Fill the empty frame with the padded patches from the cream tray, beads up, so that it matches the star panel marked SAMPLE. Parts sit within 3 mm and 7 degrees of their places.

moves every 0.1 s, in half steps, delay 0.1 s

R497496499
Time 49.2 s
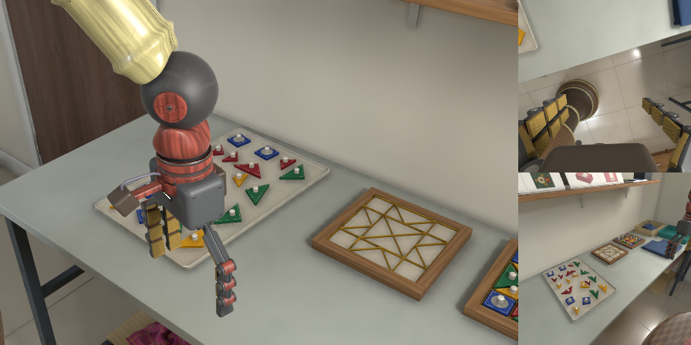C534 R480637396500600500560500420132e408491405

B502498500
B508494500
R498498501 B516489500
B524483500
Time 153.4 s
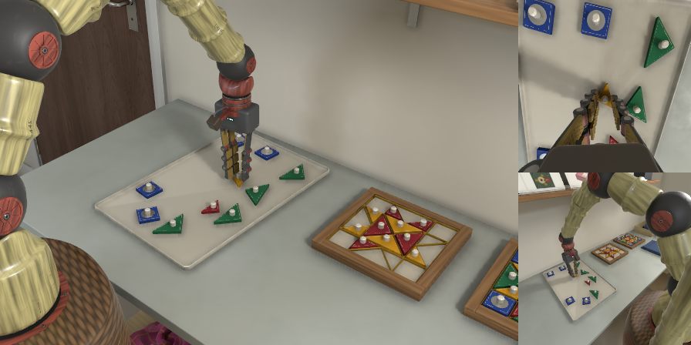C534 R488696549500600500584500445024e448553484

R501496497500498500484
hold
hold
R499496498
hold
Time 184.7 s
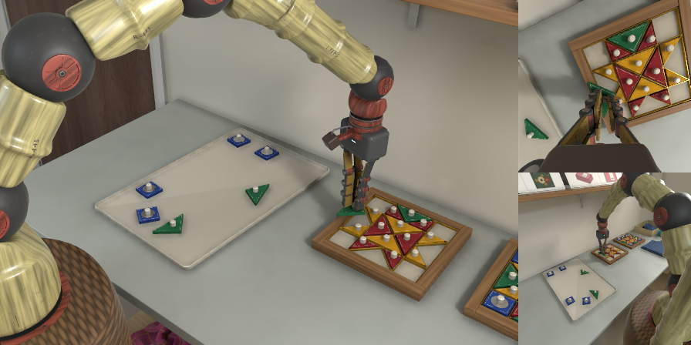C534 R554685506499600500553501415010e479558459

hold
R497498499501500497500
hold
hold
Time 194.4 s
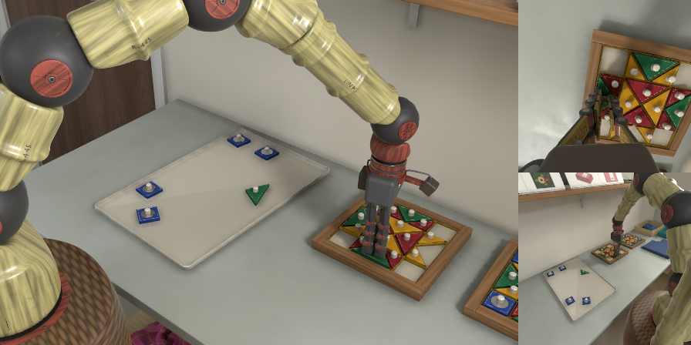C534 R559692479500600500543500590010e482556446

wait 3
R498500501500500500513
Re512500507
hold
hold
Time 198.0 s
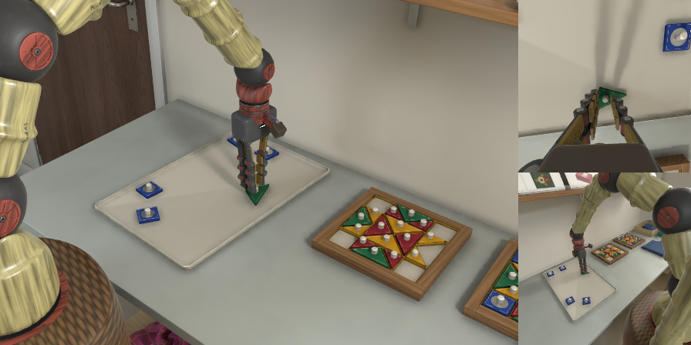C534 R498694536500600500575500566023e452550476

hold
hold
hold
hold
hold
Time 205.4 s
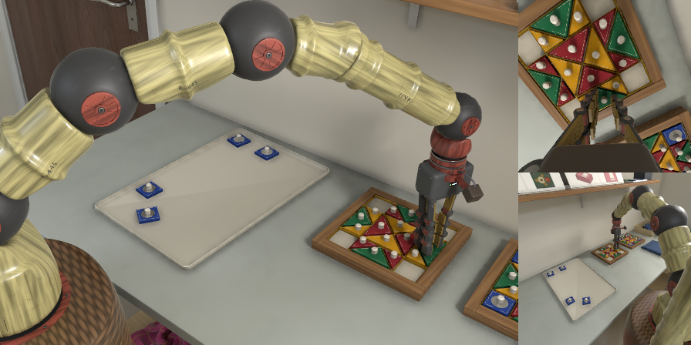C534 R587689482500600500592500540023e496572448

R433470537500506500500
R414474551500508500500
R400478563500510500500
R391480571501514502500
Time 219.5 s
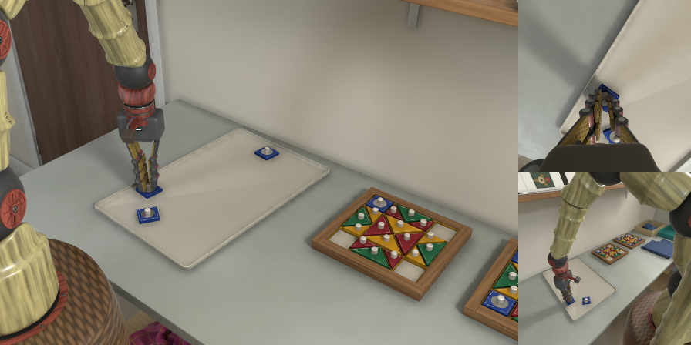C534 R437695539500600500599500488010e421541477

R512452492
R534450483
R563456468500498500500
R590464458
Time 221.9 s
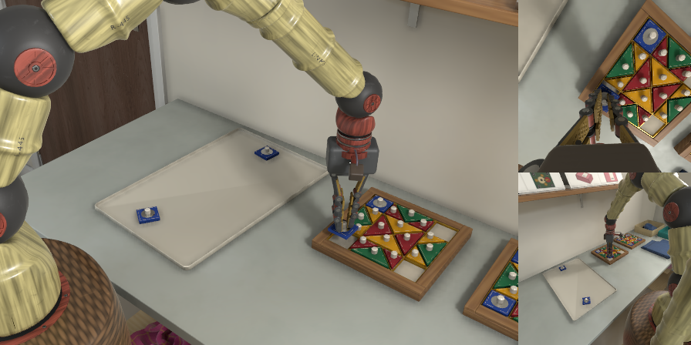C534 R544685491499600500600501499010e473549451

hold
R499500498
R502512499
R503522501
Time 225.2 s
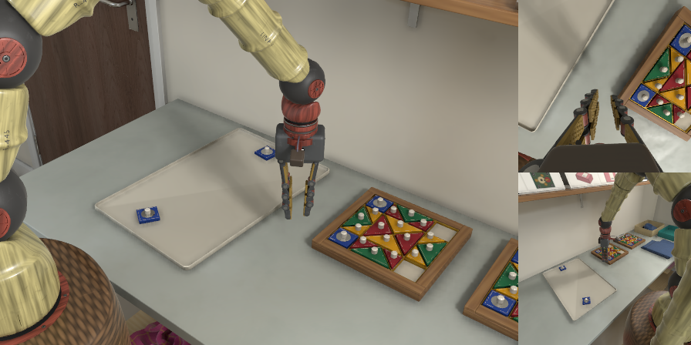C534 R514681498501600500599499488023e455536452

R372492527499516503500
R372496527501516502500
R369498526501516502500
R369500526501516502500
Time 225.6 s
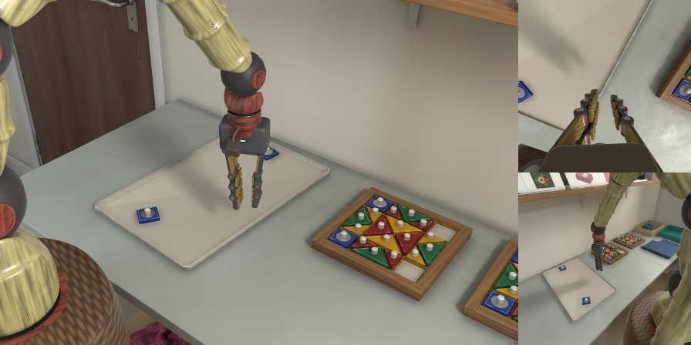C534 R488681504502600500597498477023e440531453

R371502525501516504500
R372506527502518503500
R376510526502518503500
R379514524501516502500
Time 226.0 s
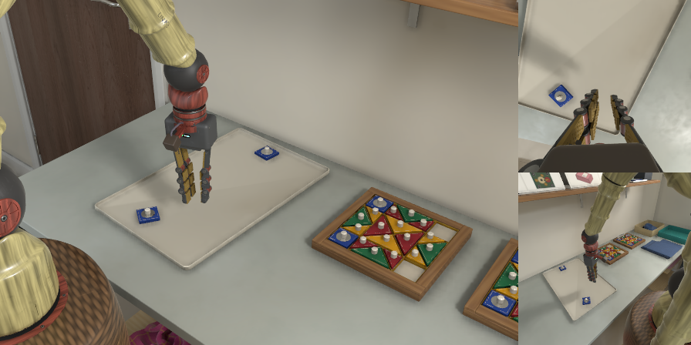C534 R462682510502600500594499466023e428529455

R393516522501514504500
R408520520501514504500e474506534
R429526513502512503500
R453528509
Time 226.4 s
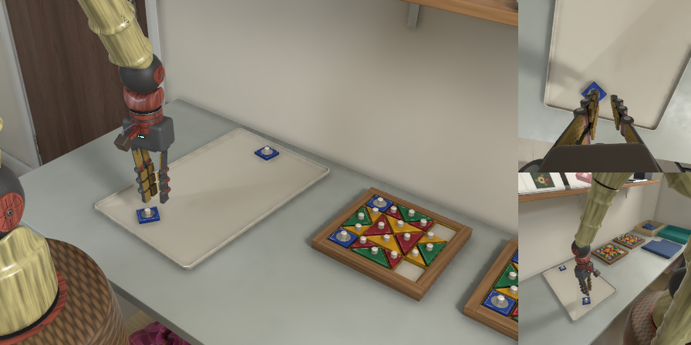C534 R443687514501600500590499457023e422529460

R473530503
R489528502501502502500
R496526498
R501520497
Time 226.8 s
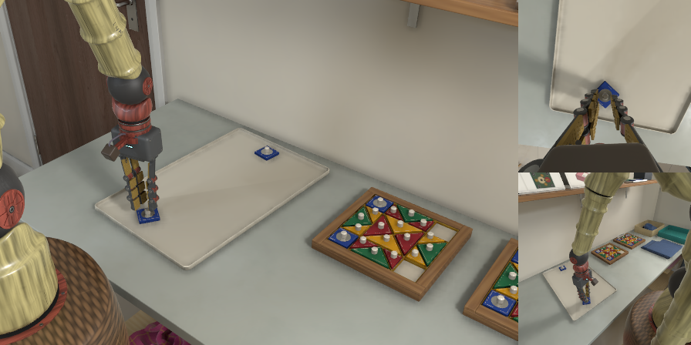C534 R439693515501600500589499455023e422533465

R501512497
hold
hold
R499498498
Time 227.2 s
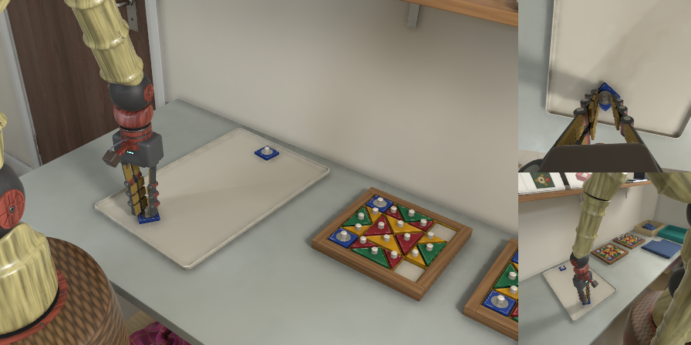C534 R439695515500600500589500455023e422534466

R499498498
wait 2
R501496497
R502496499
hold
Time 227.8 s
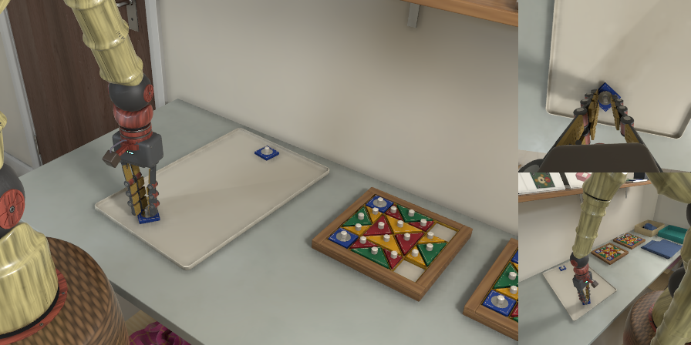C534 R439695515500600500589500455023e422534466

hold
hold
R501496497500500500485
hold
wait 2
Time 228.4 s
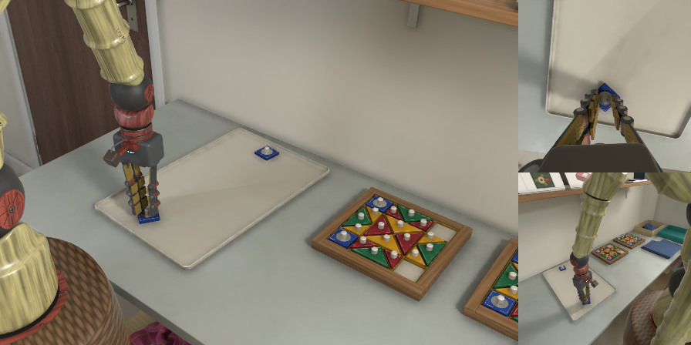C534 R440695515500600500589500455023e422534466

hold
hold
hold
hold
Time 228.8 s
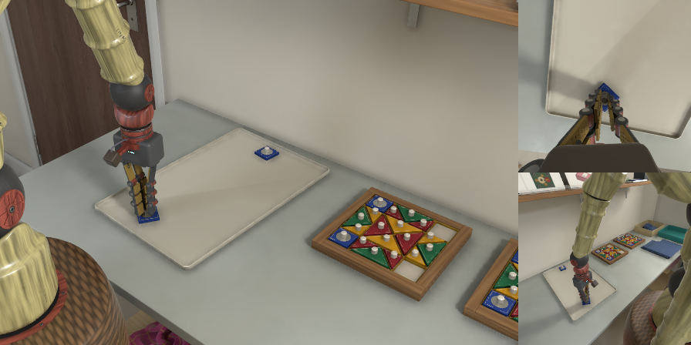C534 R440695515500600500589500455010e422534466

R499486498500500500497
R498468497
R512456492500498500500
R537454483
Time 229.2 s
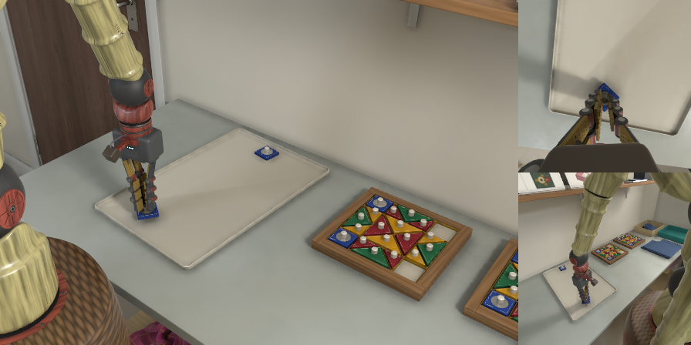C534 R440690514500600500590500456010e421531462

R566460473500494500500
R591466467500492500500
R608472460500488500500
R620476457500486500500
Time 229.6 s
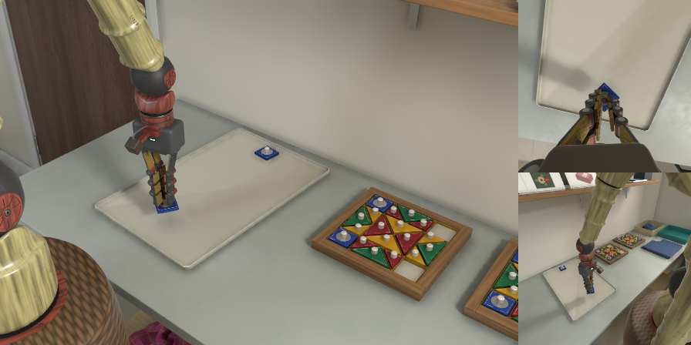C534 R457683509499600501592501461010e428528455

R627482453499484498500
R630484451498484497500
R633488451498484497500
R633490451499482498500
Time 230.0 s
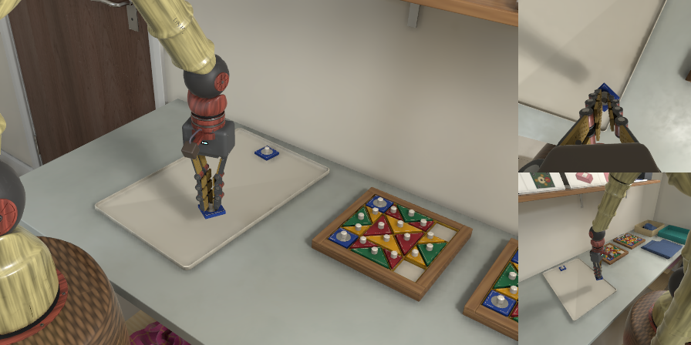C534 R483681499499600501596501471010e439529451

R633492451499482498500
R633494451498484497500
R631496452498484497500
R633498451498484497500
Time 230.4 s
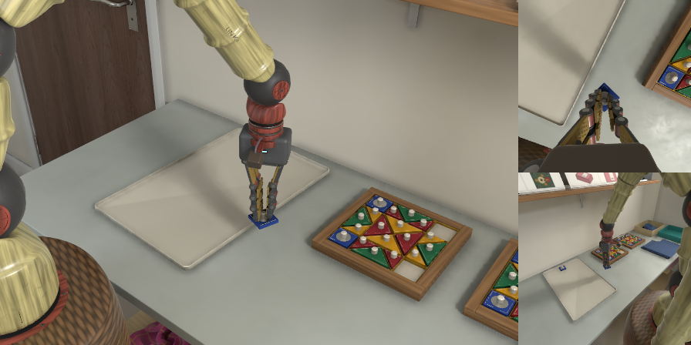C534 R510680490499600500598501483010e452533448

R633500451499482496500
R633502451499482498500
R633502451499484498500
R634504453499484498500
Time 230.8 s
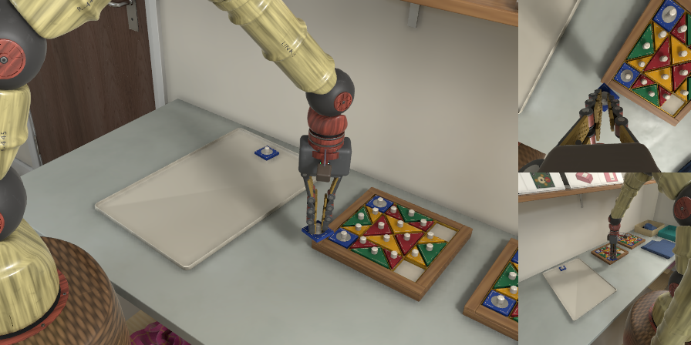C534 R537680481498600500600502495010e468540445

R630508453499484496500
R624510455499482496500
R611512461499484496500
R595512466499486498500
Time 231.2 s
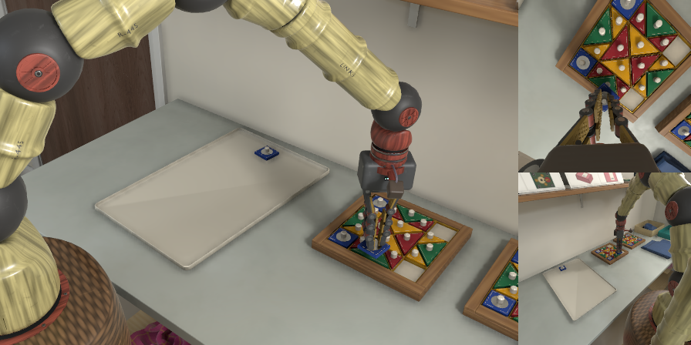C534 R563683472499600500600501506010e482551442

R572512475499490498500
R548510483501494497500
R525506491501496497500
hold
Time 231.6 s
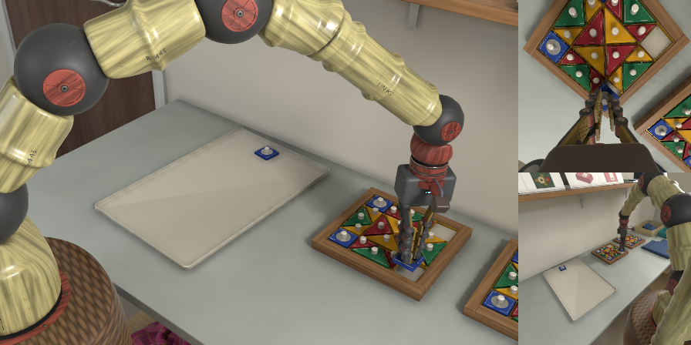C534 R574685467499600501599501511010e489558440

hold
hold
R498498501499500498500
R498500501
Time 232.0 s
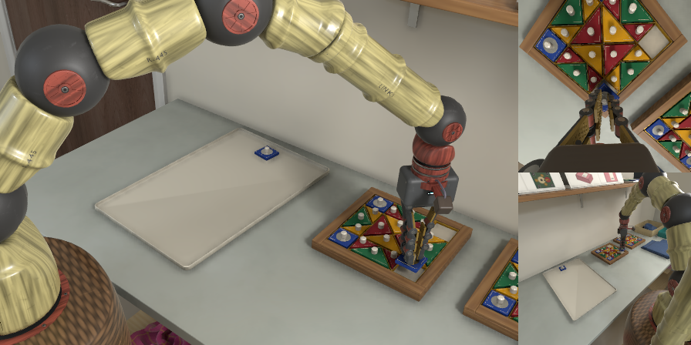C534 R574685467500600500599500512010e489558440

R498510501
R498520501500498500500
R498526501
R498520501
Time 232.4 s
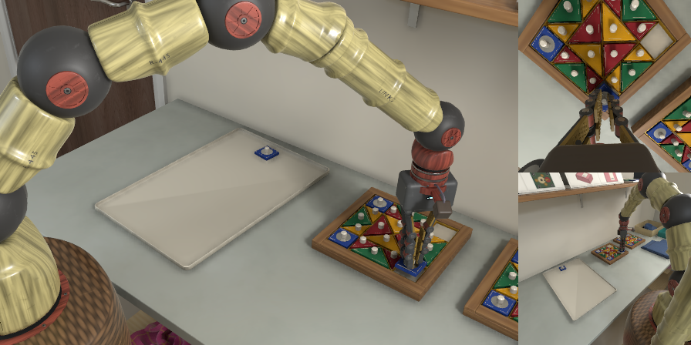C534 R575690468500600500599501513010e491561441

R498514501
R497506499
R497504499
hold
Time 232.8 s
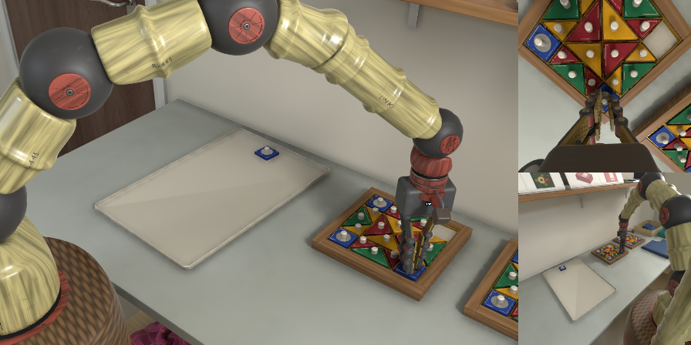C534 R574691468500600500599500513010e491562441

hold
R497500499
R496498501
R496500501
R497502499
R497502499
hold
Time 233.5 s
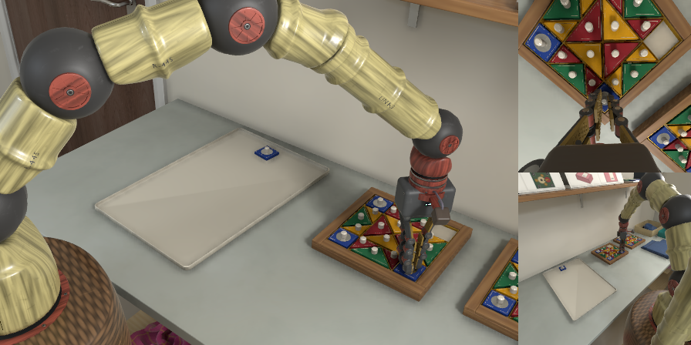C534 R574692468500600500599500513010e491562441

hold
R497496499
hold
hold
hold
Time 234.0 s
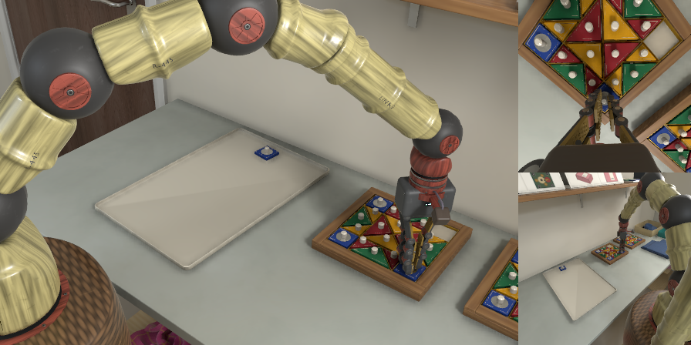C534 R574692468500600500599500513010e491562441

R497496499500500500514
hold
hold
hold
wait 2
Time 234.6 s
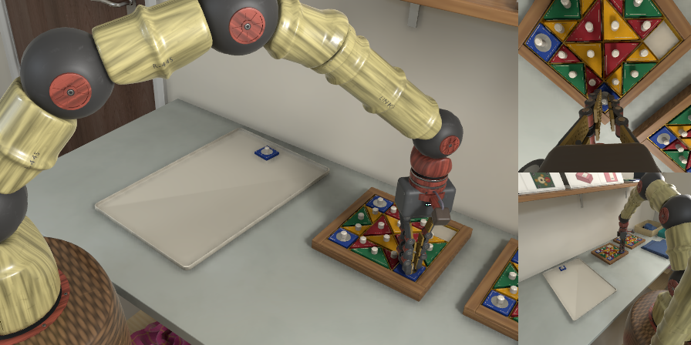C534 R574692468499600500599501513017e491562441

R498496501
hold
R498490501
R497476499
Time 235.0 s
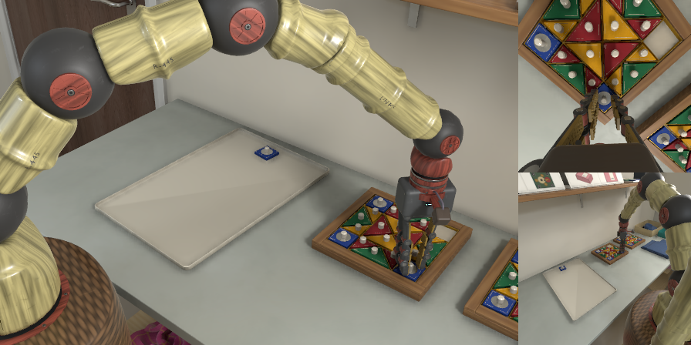C534 R574691468499600500599501513024e491562441

R490464507
R470462524
R448466548500502500500
R430472572500504500500
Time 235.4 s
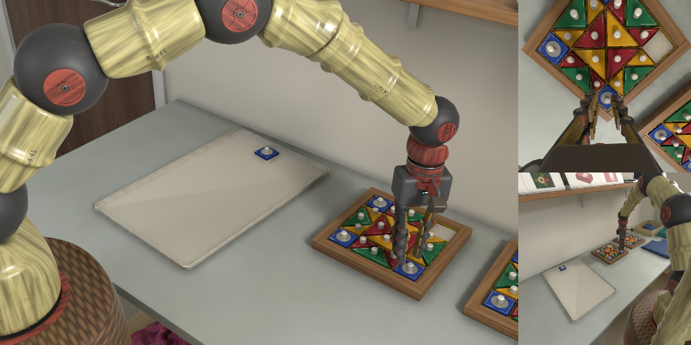C534 R570685472500600500599500512024e486556443

R418476587500506500500
R412482599500508500500
R410482607500508500500
R409486612500508500500
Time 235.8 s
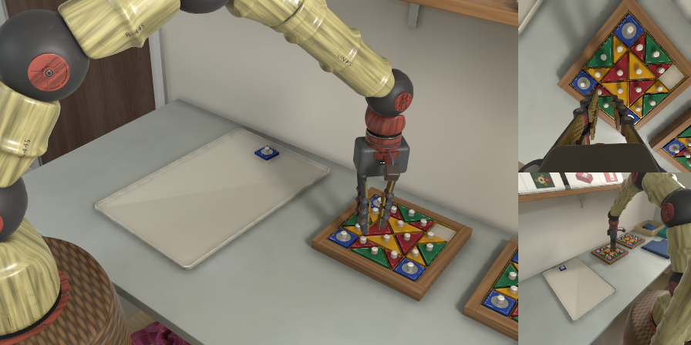C534 R553681492500600500600500507024e476550451

R412490615501508502500
R416492617501508502500
R420494619501508502500
R423496620503508501500
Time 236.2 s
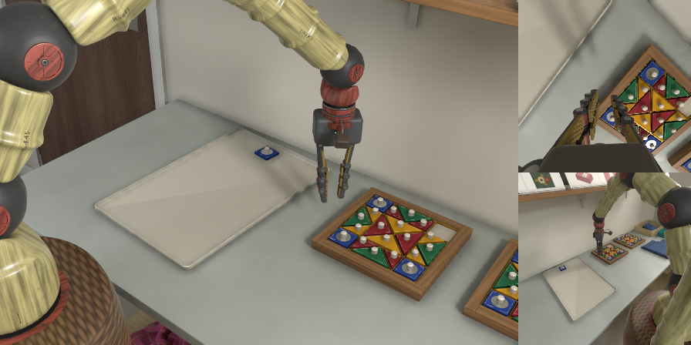C534 R535680516501600499600499502024e467548463

R427500622503508501500
R432500623503508501500
R436502625501508502500
R439506626501508502500
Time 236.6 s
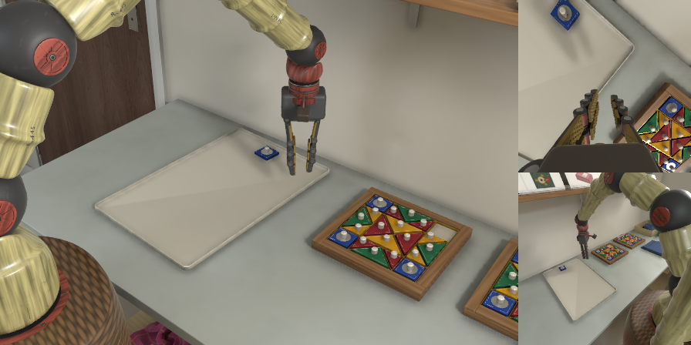C534 R521681541501600499600499496024e461552476

R442510627503508501500
R447514620503508501500
R454516612503508501500
R464520595503506501500
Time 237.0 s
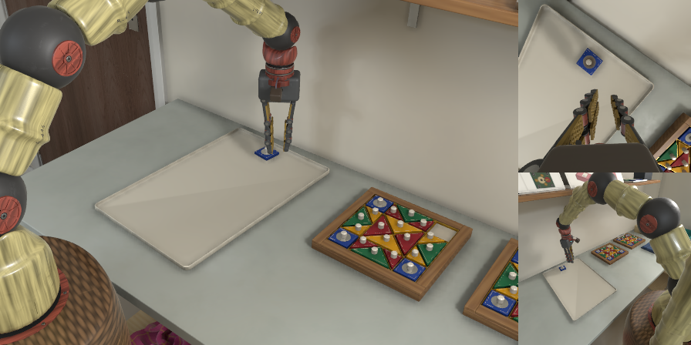C534 R510684566500600499600500490024e457563490

R474524577503506501500
R483526551
R489526531
R496526512
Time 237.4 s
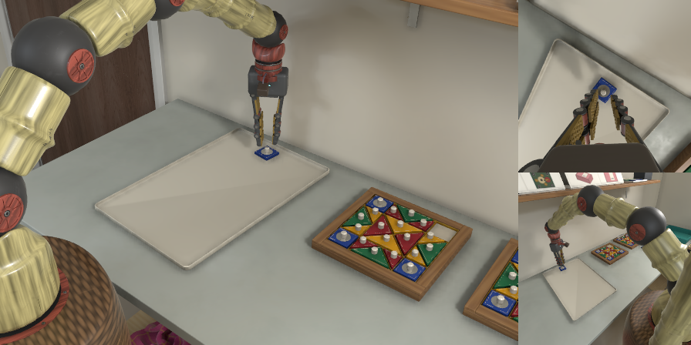C534 R505690579500600499599500487024e456572498

R498526501
R501522497
R499516496
hold
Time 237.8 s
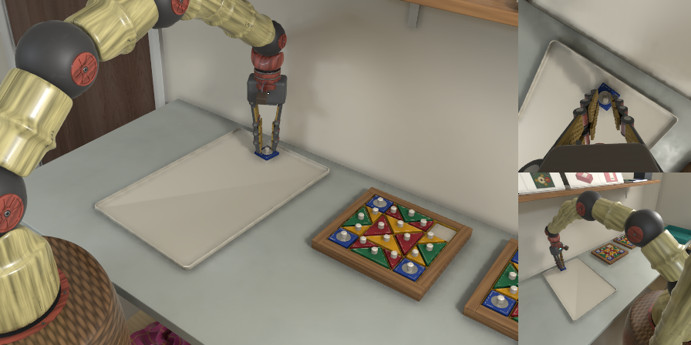C534 R505695580500600500599500488024e456575499

hold
hold
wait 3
R499496496
hold
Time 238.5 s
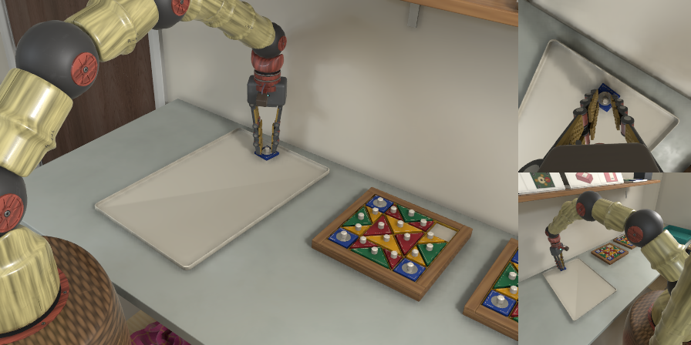C534 R505696579500600500599500488024e457575499

hold
hold
R499498498500500500484
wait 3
R499494496
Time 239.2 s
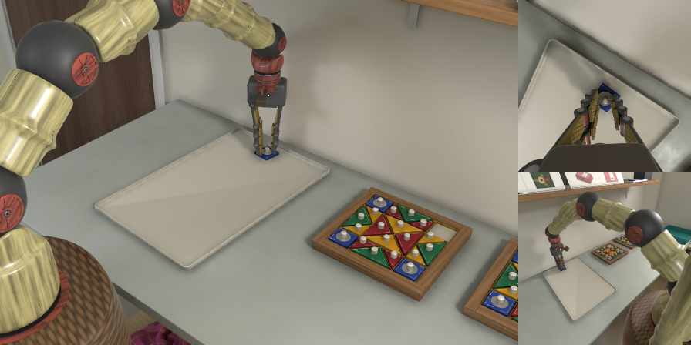C534 R505696579500600500599500488016e457576499

hold
hold
hold
R499488498
R499470498
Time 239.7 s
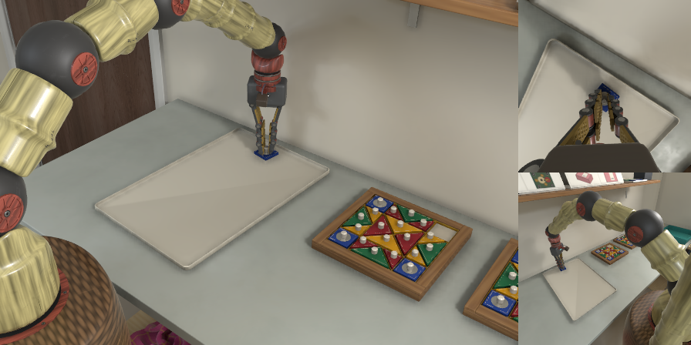C534 R505696579500600500599500488010e456575499

R507454493502502499500
R525452479500506500500
R547456459500512500500
R571464444500522500500
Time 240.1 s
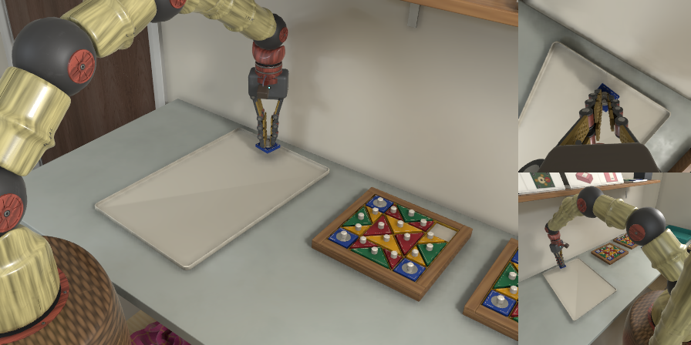C534 R508688577500600500599500485010e458570495

R587468431500532500500
R598474424500540500500
R602476419500544500500
R604482415500544500500
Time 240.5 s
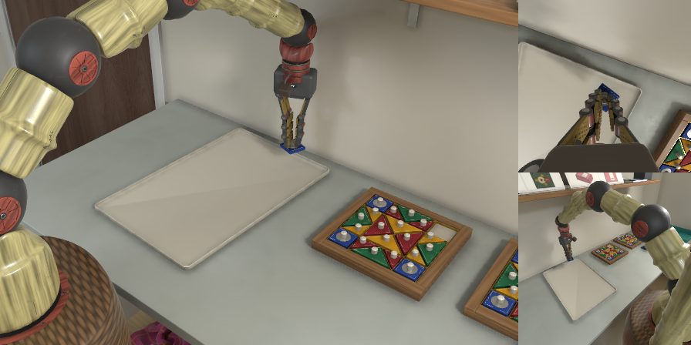C534 R527683563500600500593500462010e467568487

R602486412500546500500
R603490409500546500500
R600492408499546498500
R600494408499544498500
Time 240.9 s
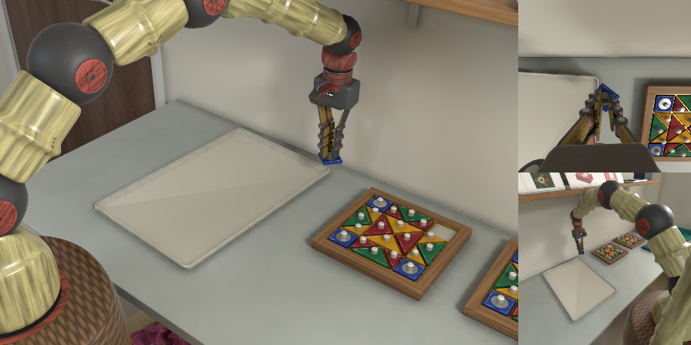C534 R548681546499600501576501435010e477569478

R599496407499544498500
R598498405500546500500
R597500403499546498500
R596504402499546498500
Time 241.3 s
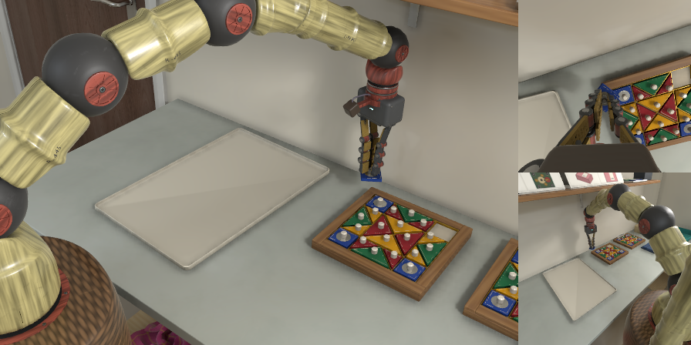C534 R568681527499600500551501414010e488574469

R592504404499546498500
R586508405500546500500
R579512412499542498500
R567514423501538497500
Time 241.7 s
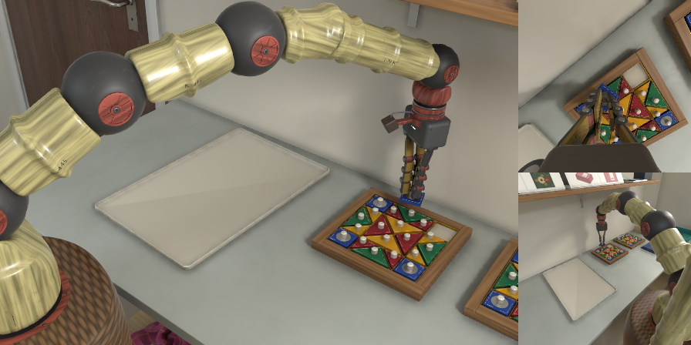C534 R587682508499600500521500402010e498584460

R552512440501530497500
R532508458499520498500
R516504477499512498500
R503502491
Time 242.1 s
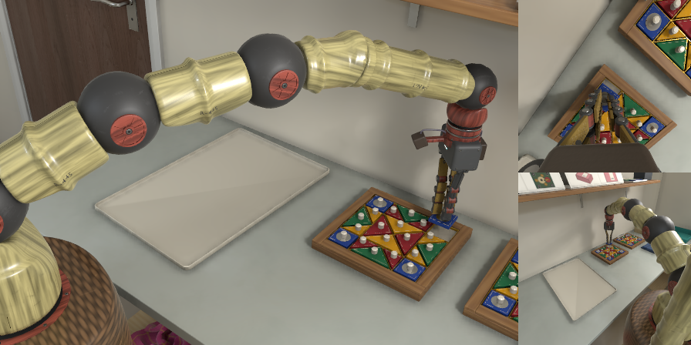C534 R597685497499600500503500400010e503591456

hold
hold
R493508500499498498500
R491520501500496500500
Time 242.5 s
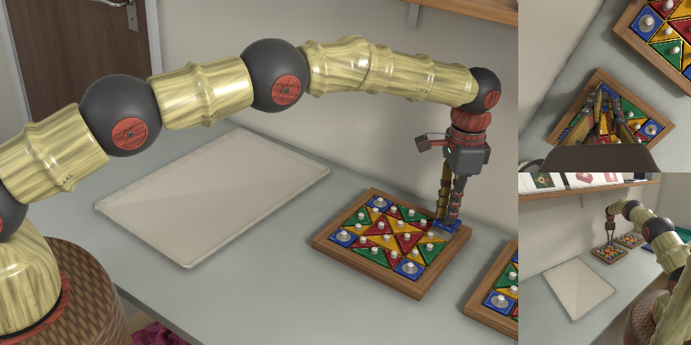C534 R598686496500600500501500400010e503591456

R491526501500496500500
R494520499
R494512499
R494508499
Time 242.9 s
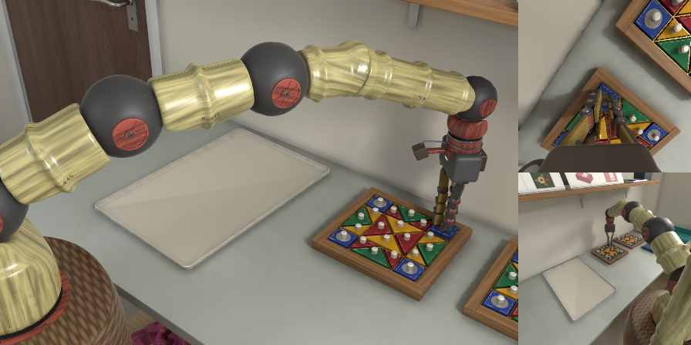C534 R597691497500600500503500400010e503593456

hold
hold
hold
hold
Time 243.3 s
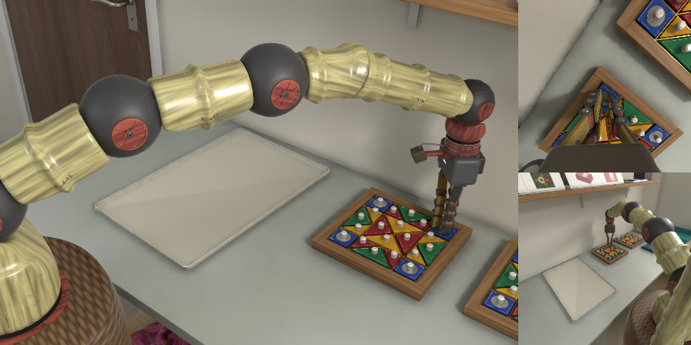C534 R597692497500600500503500400010e503593456

R496496498
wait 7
R496496498500500500513
hold
hold
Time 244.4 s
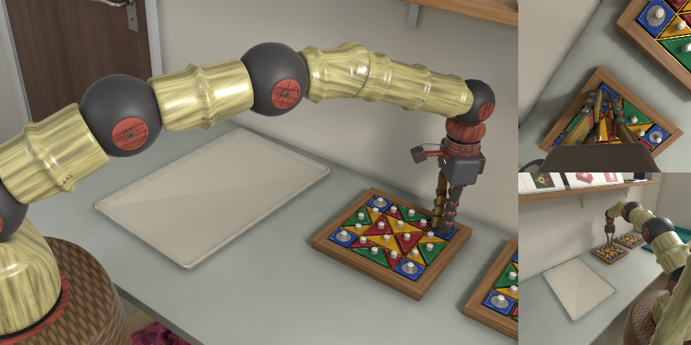C534 R597692497500600500503500400010e503593456

hold
R496496501
hold
R496492501
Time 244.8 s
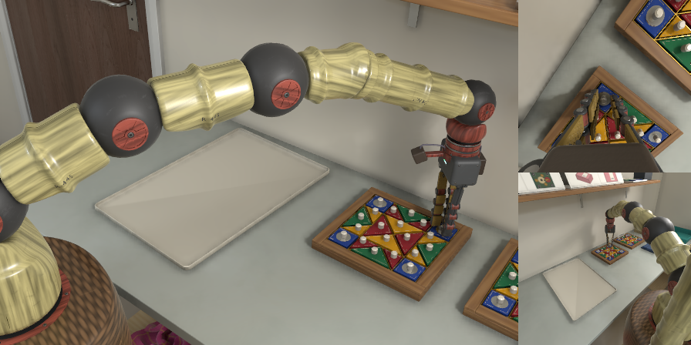C534 R597692496500600500503500400023e503593456

R497478499
R497462495
R492450481
R484448465
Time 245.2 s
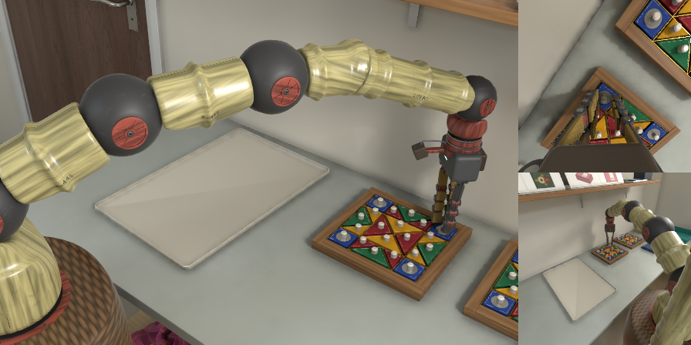C534 R597688496500600500503500400023e502588455

R477444443
R471442426
R468440411
R465442403
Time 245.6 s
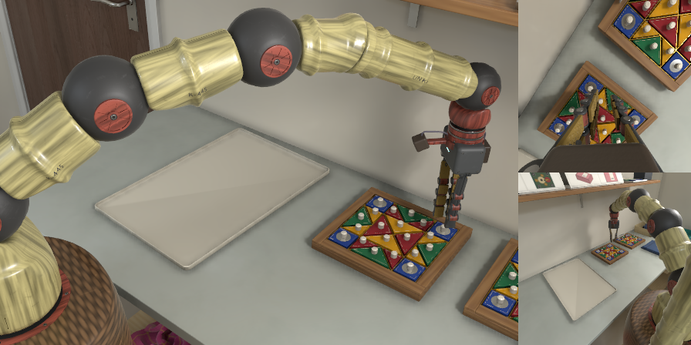C534 R593677484500600500503500400023e497571447

R464446397
R464452397
R464456402
R466462408
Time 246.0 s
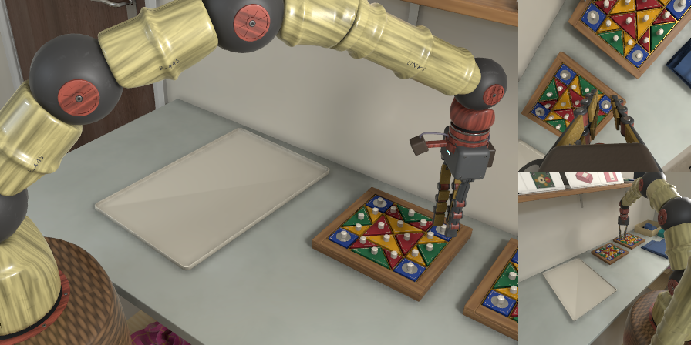C534 R586667463501600501503501400023e490556435

R470468417
R474476431
R481484453
R487490470
